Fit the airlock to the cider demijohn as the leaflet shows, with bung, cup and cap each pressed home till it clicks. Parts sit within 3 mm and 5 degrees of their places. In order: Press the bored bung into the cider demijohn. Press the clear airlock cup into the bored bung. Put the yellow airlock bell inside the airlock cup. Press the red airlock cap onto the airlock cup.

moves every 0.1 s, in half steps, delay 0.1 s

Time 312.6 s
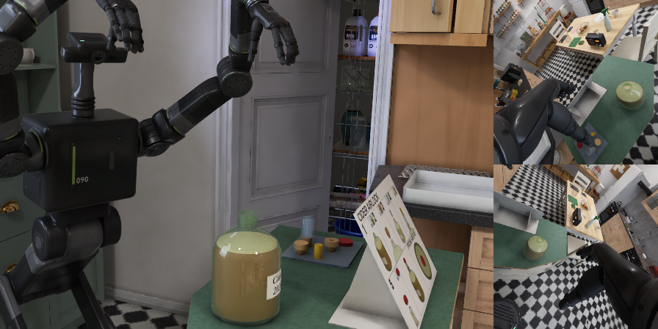C513 R428510589500600500569500427096t515488623i521606624m504606625r487607622l472604602e358513578 L511516619500600500432500573096t515512623i522395624m504394625r487411622l472403606e489531680

Lr503550448l507560468
Ll505537455
Ll501510465
Ll500500486
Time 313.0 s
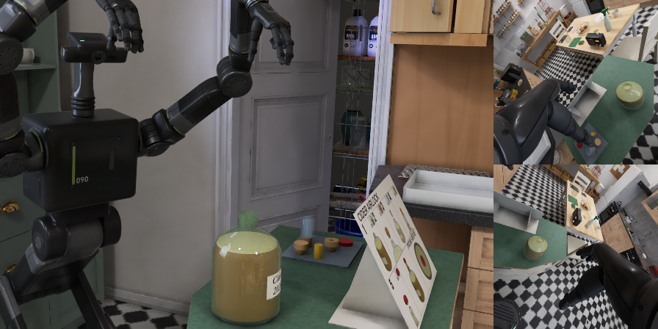C513 R428510589500600500569500427096t515488623i521606624m504606625r487607622l472604602e358513578 L511516619500600500432500573096t515512623i523394624m506394625r490461571l479462566e489531680

Li501502501r500499495l500499494
L500506504t500494501i500509501m500506500
L506518510t500489501i500514501m500512500e515512525
L517536519500502500500t500488501i500512500m500512500e526520546
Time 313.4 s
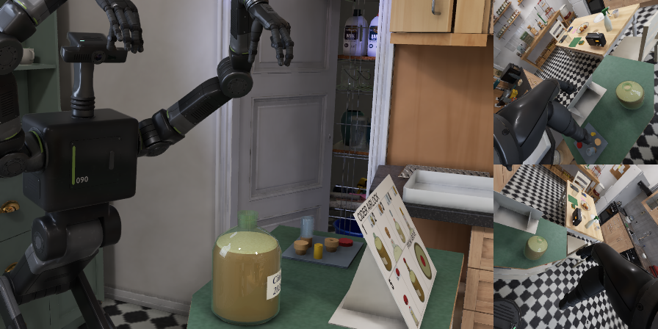C513 R428510589500600500569500427096t515488623i521606624m504606625r487607622l472604602e358513578 L511517619500600500432500573094t515509624i523401626m506397625r490460567l479461560e489532681

L526554527500504500500t500488500i500508500m500512500e532530563
L535572535500504500500t500495500m500505500e537544575
L542584539500504500500t500495500m500505500e538556576
L544590543499506502500t500495500i500502500m500502500
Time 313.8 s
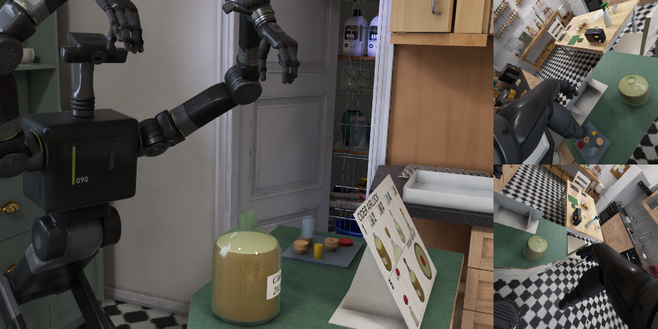C513 R428510589500600500569500427096t515488623i521606624m504606625r487607622l472604602e358513578 L519532626500600500433500575070t515496624i523412626m506410625r490460566l479461560e497541697

L543592542499506502500t500488500i500505500m500505500r500500497l500500498
L543594542500506500500t500497500i500501500m500502500r500500499l501500500
L543592542500506500500t500503500i500499500m501500500r500500501
L543592542500504500500l500500501
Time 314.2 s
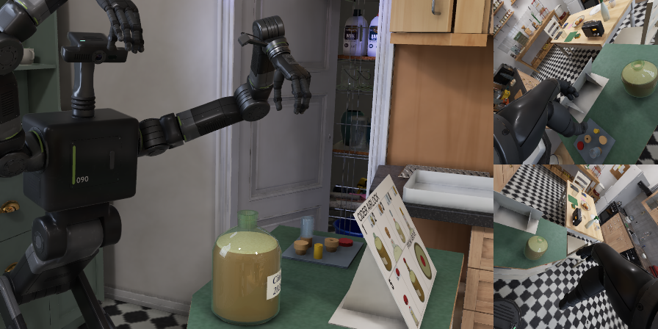C513 R428510589500600500569500427096t515488623i521606624m504606625r487607622l472604602e358512578 L528552634500600499437500577061t515490624i523414626m506414625r490460565l479461559e503556710

L544592543500504500500m500499500
L545592541500506500500
L544592543500506500500
L543592542500506500500
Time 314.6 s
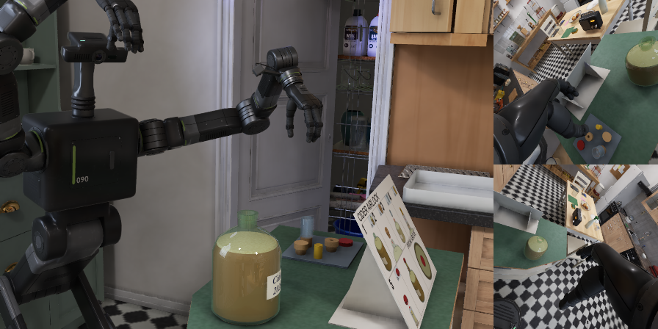C513 R428510589500600500569500427096t515488623i521606624m504606625r487607622l472604602e358512578 L537569642500600499439500579066t515493624i523413626m506413625r490460566l479461560e503565720

L543592542
L544592540500504500500
L544592540500506500500
L545592541500506500500
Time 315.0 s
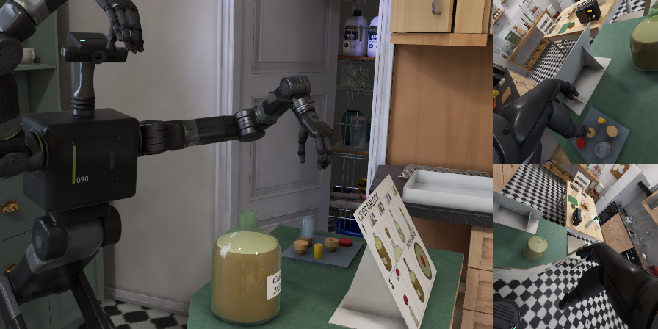C513 R428510589500600500569500427096t515488623i521606624m504606625r487607622l472604602e358512578 L547592652500600500443500582066t515493624i523413626m506413625r490460566l479461560e499576733

L544592543501504498500
L544592543500504500500
L544592540500504500500
L540596538500504500500
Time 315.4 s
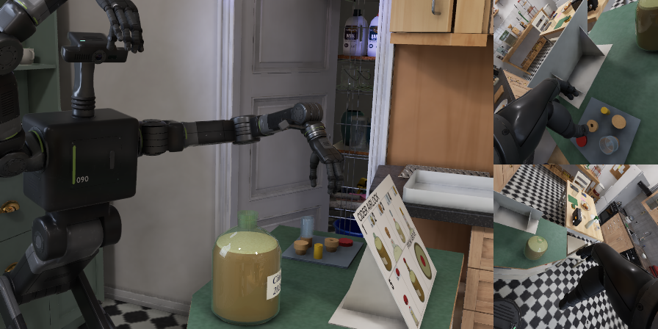C513 R428510590500600500569500427096t515488623i521606624m504606625r487607622l472604602e358513578 L557611661499600500445500584066t515494624i523413626m506413625r490460566l479461560e496580739

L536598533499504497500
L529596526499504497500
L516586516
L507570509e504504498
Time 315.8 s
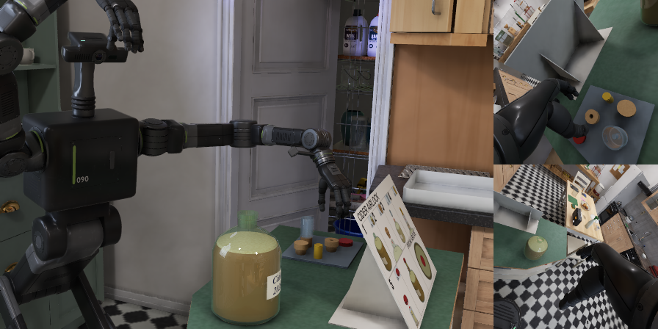C513 R428510590500600500569500427096t515488623i521606624m504606625r487607622l472604602e358513578 L563631666500600500448500585066t515494624i523413626m506413625r490460566l479461560e496583740

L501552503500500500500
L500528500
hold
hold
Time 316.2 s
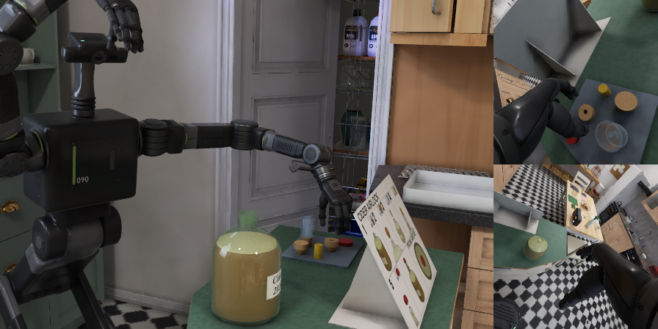C513 R428510589500600500569500427096t515488623i521606624m504606625r487607622l472604602e358513578 L564639667500600500448500585066t515494624i523413626m506413625r490460566l479461560e496584740

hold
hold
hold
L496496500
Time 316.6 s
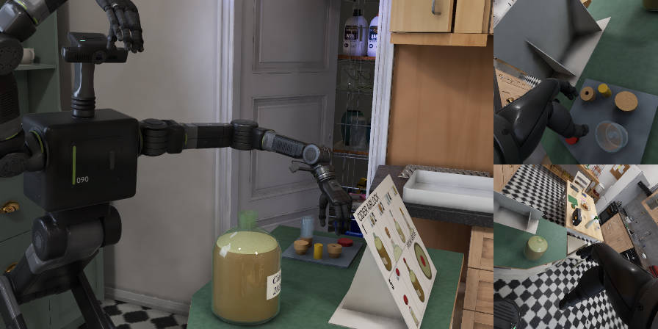C513 R428510589500600500569500427096t515488623i521606624m504606625r487607622l472604602e358513578 L564639667500600500448500585066t515494624i523413626m506413625r490460566l479461560e496584740

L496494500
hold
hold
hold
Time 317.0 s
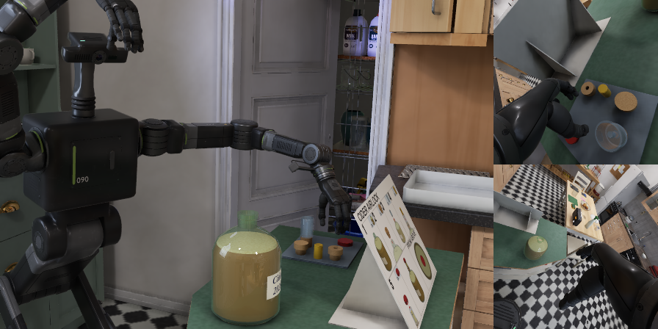C513 R428510589500600500569500427096t515488623i521606624m504606625r487607622l472604602e358513578 L564639667500600500448500585066t515494624i523413626m506413625r490460566l479461560e496584740

L499484495
L498474487
L500474465
L500484442
L502498427
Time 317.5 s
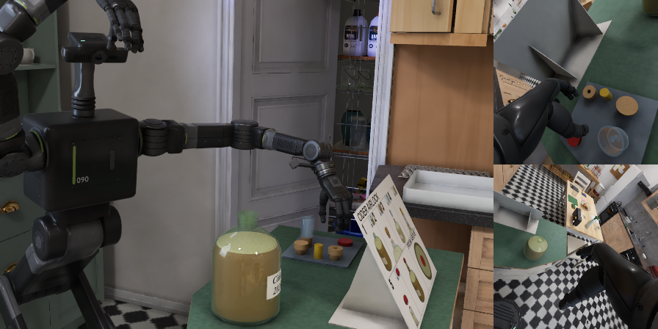C513 R428510590500600500569500427096t515488623i521606624m504606625r487607622l472604602e358513578 L564635662500600500448500585066t515494624i523413626m506413625r490460566l479461560e498584736

L503508429
L502518450
L501522475
L498516492
